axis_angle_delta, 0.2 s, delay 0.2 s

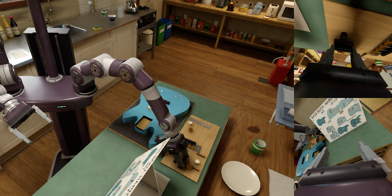R 379 43 1089, 48 72 -49, 64 -68 -37, 94. L 444 658 893, 33 40 -86, -77 64 0, 51. Base. Camera 950 356 1684, -77 15 -61, 15 99 6

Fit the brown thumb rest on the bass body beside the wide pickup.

right position: 0.0 0.0 0.0
left position: -0.2 0.2 3.0; rotation: 0.85 -0.53 0.00 0.1; gripper: 4.1
base: 0.0 0.0 0.0
